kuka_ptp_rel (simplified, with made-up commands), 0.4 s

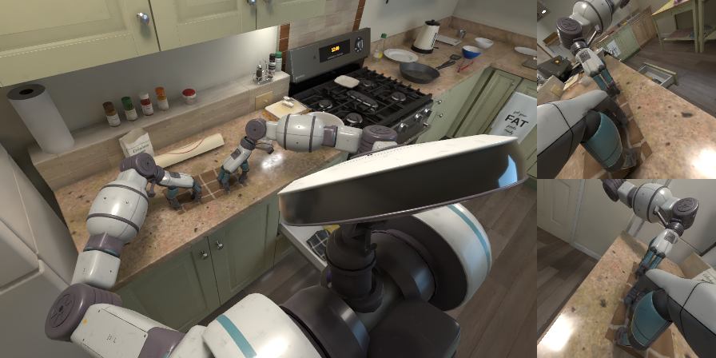R joints 90 49 -79 89 107 -61 -54, 725 -182 935, 0 1 -100, 11 99 1, 47, tips 21 28 153, 29 99 154, 6 91 154. L joints 79 28 -58 80 90 -77 -55, 753 34 936, 1 0 -100, 9 100 0, 49, tips 22 -27 153, 29 -100 154, 6 -92 154. Torso joints 503. Base. Camera 6 254 1796, 54 -46 -71, -62 -78 4

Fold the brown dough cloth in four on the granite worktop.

R: PTP_REL {A1 -0.12, A2 0.41, A3 0.23, A4 -0.01, A5 0.20, A6 -0.25, A7 -0.44}
R: GRIP(19.0)
R: SET_thumb({thumb_x 0.8, thumb_y 9.9, thumb_z -1.8})
R: SET_index({index_x 0.0, index_y -8.8, index_z -0.6})
R: SET_middle({middle_x 0.0, middle_y -6.3, middle_z -0.7})
L: PTP_REL {A1 -0.08, A2 0.42, A3 0.23, A4 -0.01, A5 0.22, A6 -0.21, A7 -0.42}
L: GRIP(8.9)
L: SET_thumb({thumb_x 0.8, thumb_y -14.6, thumb_z -3.3})
L: SET_index({index_x 0.2, index_y 11.6, index_z -2.4})
L: SET_middle({middle_x 0.1, middle_y 8.1, middle_z -1.7})
